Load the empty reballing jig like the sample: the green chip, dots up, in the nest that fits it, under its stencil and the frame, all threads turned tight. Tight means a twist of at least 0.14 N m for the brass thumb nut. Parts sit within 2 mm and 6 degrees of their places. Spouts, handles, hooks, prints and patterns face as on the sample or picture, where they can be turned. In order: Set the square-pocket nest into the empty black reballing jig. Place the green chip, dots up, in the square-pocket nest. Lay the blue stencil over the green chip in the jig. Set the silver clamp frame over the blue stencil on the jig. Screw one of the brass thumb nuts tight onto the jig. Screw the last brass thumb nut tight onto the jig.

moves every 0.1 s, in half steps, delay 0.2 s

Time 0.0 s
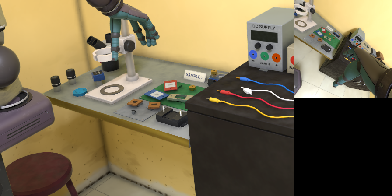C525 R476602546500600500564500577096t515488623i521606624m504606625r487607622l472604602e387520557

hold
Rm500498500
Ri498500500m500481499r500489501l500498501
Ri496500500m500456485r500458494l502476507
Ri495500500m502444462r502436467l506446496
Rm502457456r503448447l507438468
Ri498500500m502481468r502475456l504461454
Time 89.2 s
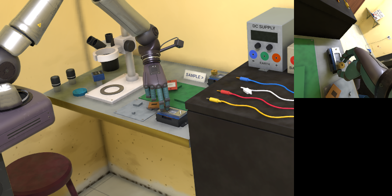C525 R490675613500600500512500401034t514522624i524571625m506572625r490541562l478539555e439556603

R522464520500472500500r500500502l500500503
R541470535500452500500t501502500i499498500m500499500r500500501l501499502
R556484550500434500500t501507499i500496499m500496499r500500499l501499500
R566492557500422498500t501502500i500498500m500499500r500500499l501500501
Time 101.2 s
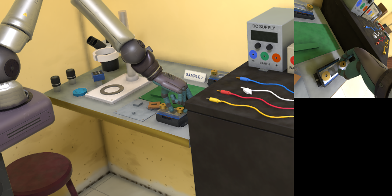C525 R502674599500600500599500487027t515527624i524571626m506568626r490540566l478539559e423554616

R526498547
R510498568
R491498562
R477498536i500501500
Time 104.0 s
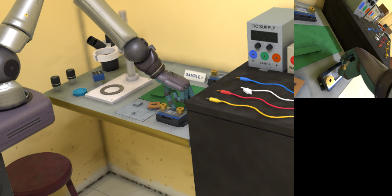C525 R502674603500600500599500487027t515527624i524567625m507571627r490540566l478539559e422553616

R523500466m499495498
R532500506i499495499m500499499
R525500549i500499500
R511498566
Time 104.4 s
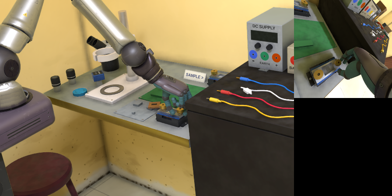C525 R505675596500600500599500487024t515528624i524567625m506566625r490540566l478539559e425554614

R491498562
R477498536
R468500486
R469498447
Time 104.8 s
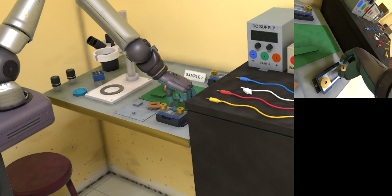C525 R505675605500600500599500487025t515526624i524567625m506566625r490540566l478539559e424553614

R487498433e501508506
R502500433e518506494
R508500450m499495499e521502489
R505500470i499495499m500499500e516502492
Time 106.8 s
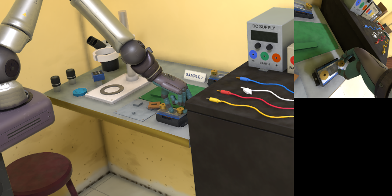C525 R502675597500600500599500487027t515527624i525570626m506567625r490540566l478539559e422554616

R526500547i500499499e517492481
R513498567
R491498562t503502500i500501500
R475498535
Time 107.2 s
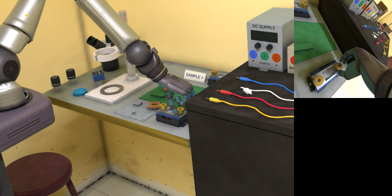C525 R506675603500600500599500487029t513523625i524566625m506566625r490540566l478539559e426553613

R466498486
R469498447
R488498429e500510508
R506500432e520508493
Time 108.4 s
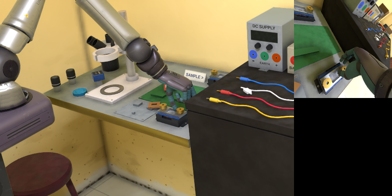C525 R505675605500600500599500487025t515527624i524566625m506566625r490540566l478539559e424553614

R488498431
R506500433e519508496
R523502466m500495498e531500481
R532500506i499495499m500499500
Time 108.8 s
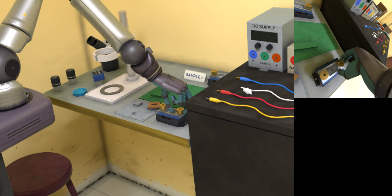C525 R502674597500600500599500487026t515527624i525570626m506567626r490540566l478539559e422555617

R526500547i499499500
R510498568
R491498562
R477498536t506506499
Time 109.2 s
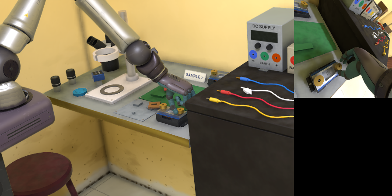C525 R506675601500600500599500487029t510522625i523566625m506566626r490540566l478539559e426554614

R468498486
R469498447t501500500
R488498431
R504500433t499499500m499495498e517510498
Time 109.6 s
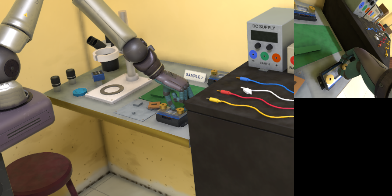C525 R502674602500600500599500487027t516528624i523567626m507571627r490540566l478539559e421554617

R521502466m499495498e529500480
R532500506i500495499m500499499
R526498547i500499499
R513498567
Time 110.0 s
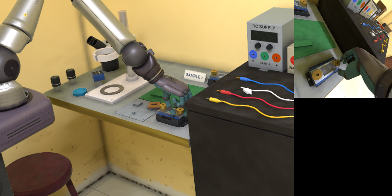C525 R504675596500600500599500487024t515527624i523567626m506566625r490540566l478539559e424555616

R491498562i500501500
R476498539t507506500
R468498488t503504500
R469498447t501501500
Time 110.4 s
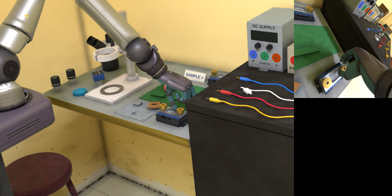C525 R504675606500600500599500487025t515527624i524567625m506566625r490540566l478539559e424553614

R488498429
R503502429t499499500m499495499
R509502463i499497500m499495499
R508500500i499496499m500499500
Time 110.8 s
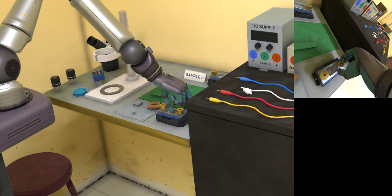C525 R502675596500600500599500487025t515527624i524568625m506567625r490540566l478539559e421556618

R506500526i500499500
R504500534t500504500i500495500m500496500
R503500523
R501500513500502500500t500504500i500501500m500496500
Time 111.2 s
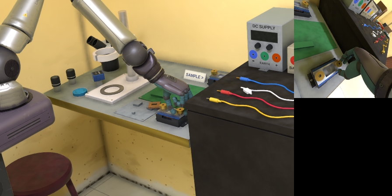C525 R503675599500600500599500487023t515528624i524566626m506565625r490540566l478539559e422555617

R499500504500504500500t501501500i500499500m500501500
R500500502500506500500t502517495i499491497m500493497r500500499l501500499
R500498500500510500500t504531487i498482494m499485493r500500497l501500497
R500498500500516500500t504534484i497482493m499482491
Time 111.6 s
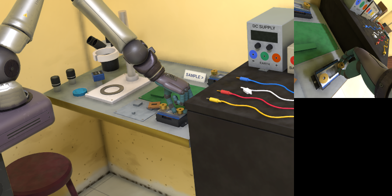C525 R504675600500600500599500485019t515530624i524563625m506564625r490540566l478539559e423555616

R500498498500532500500t503527489i498486496m499485494r500500497
R500498498500552498500i498487496r500500497l500500498e519484474
R502498499500574498500t504529488i498486495m500484493l500500498e523490475
R500498500500590500500t506530487r500500497l501501498
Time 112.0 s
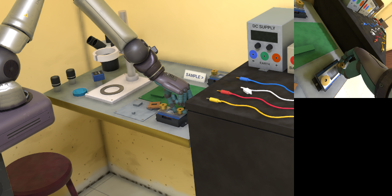C525 R504675601500600500595500470015t513532624i524561625m505562625r490540562l479540556e425552613

R499498498500600502500m500486493r500500497l501501498e544508471
R499498498501604502500t509527489i497490496m500487494l500501498e561514459
R499498498501606502500t510524491i497491497m500487495r500501497l500500498e578522449
R499498498500604502500t510522492i497492497m500488495l500500498e586530441
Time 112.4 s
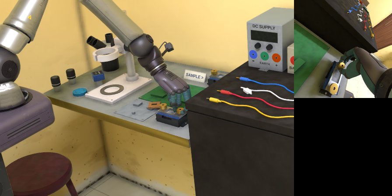C525 R504675601501600500561500421014t510533623i524560625m506563625r490540558l479541553e431553609

R499498498500594502500t511521493l500501498e582536442
R497498497500582500500t511519493i498492497r499501499e572538447
R497498497500562500500i498493497e556532456
R497498497500544500500t512519494r499502499e541524465
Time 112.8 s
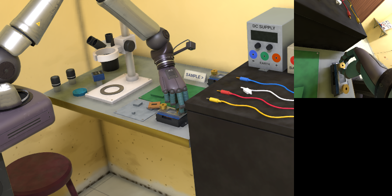C525 R504675601501600500519500402015t510532623i524560625m506564626r490541556l478541551e444558599

R497498497500526502500t513520493i497492497
Rt514523492i497491497m499485493
Rt514524491i497489496
Rt513525491i498488496
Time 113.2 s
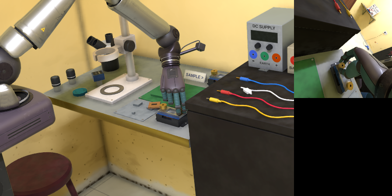C525 R504675601500600500499500400015t511532624i524562625m506562625r490543556l478542551e449561595

Rt513525490
hold
R500498500500506498500
R500498500500514498500t513526490i497487495
R500498500500530500500e524518479
R502498499502548500500e540530462
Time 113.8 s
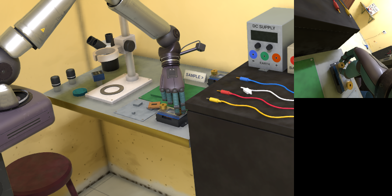C525 R504675601500600500497500400015t512532624i524562625m505562625r490543556l478542551e449561595

R502498499502556500500e546538454
R505498497502554500500t513524490i497484494m501490495e542536455
R503498497500542500500
Rt508523491i497485495
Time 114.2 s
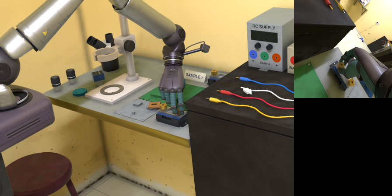C525 R504675601500600500473500404014t513533624i524563625m505560624r490543556l478542551e455566589

R500498498t506525490m500487495
Ri497485494m500487494
Rt505525489
Rt505524490i497485495
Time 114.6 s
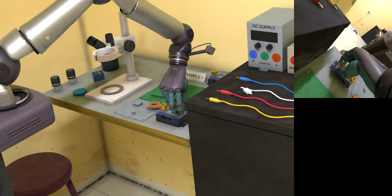C525 R504675601500600500460500408014t518533624i525561625m506562624r490543556l478542551e457568587

Rt504519493i497489496m500490496
Rt502507498i499497499m500497499
Rt500499500i500501500m500501500
Rt500497500i500503500m500503500
Rt501495500i500505500m500505500
Rt500491500i500508500m500508500r500498504l500499504
Rt498493500i499507500m500509500r500499504l500499503
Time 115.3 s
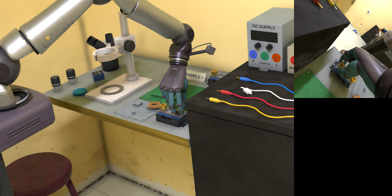C525 R504675601500600500460500408021t517529624i525565625m506566625r490543556l478542551e457568587

Rt498496500i499504500m500504500r500498507l501498506
R498496500m500500501l500499503e504502493
R498486500t499500500r500500504l500500503e506498483
R498470500500500498500r500500502l500500502e505488472
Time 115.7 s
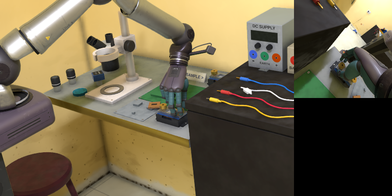C525 R504675601500600500460500408034t516523624i524571625m506572625r490541562l478540556e457568587

R497446497501498494500r500500502
R495426497503494488500t500497500i499503500m500503499r500500502
R490424498503488478500r500500502l501500501
R484432496503482470500t500494500i500506500m500506500
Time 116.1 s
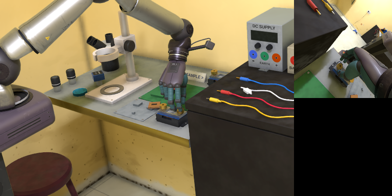C525 R504666601504600501462502408036t515521624i524573625m506572625r490541565l478540558e456563582

R483444494503478464500t500491500i500508500m500509500
R483452494504476460500i500507500l500499501
R483458494505474460500
R483460494505474460500
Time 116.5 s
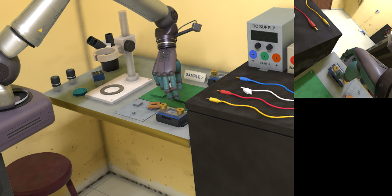C525 R503658600521598504473509404052t515514624i524580625m506581625r490541566l479539559e446549580

R483460494505474460500
R481460493505476460500
R481462493505476460500
R483462494505476460500
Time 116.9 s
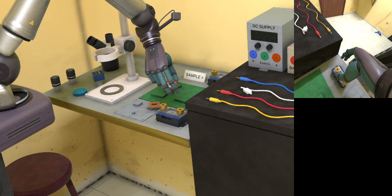C525 R501650600545589512492517402055t515512624i523581625m506582625r490541566l478539560e435539578

R485468494505478464500
R487472495505482470500
R491482496502488482500
hold
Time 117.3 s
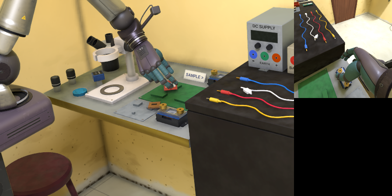C525 R499645599558579520507520402055t515512624i523581625m506582625r490541566l478539560e425532578

hold
R500498500500500498500
hold
R499500498
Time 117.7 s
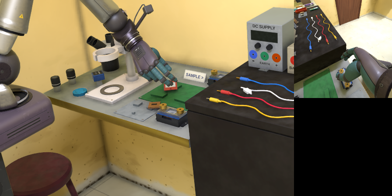C525 R499644599561576522510520402055t515512624i523581625m506582625r490541566l478539560e424531578

R499500498
hold
hold
hold
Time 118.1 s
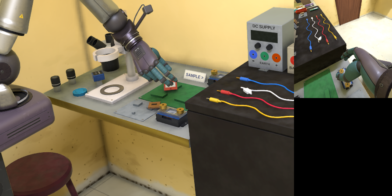C525 R499644599561576522510520402055t515512624i523581625m506582625r490541566l478539560e424531578

hold
hold
hold
hold
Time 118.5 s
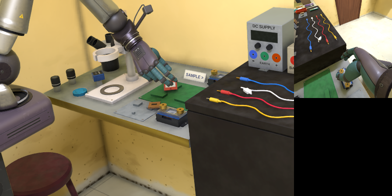C525 R499644599561576522510520402055t515512624i523581625m506582625r490541566l478539560e424531578

done
